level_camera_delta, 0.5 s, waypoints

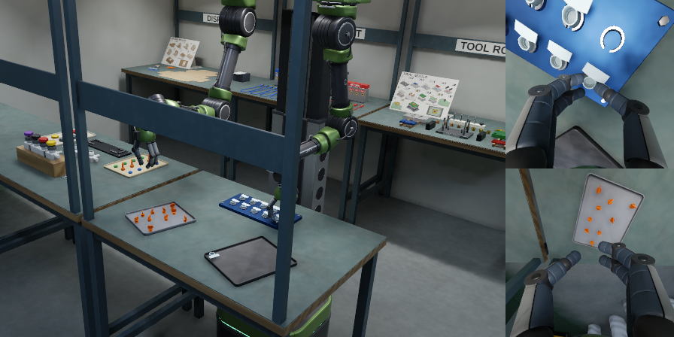R -375 678 1718, 0 100 0, 85 0 -52, 26, tips 0 -22 145, 12 21 147, -12 21 147. L 132 873 1683, -22 96 15, 93 25 -27, 12, tips 0 14 145, 12 -16 146, -12 -13 145. Base. Camera 1727, 2 37 93, 100 -4 0

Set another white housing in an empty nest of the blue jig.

R500500500499500501501t500500501i500500500m500500500 L497502503484500482488t500498499i500506498m500500500 B500500500
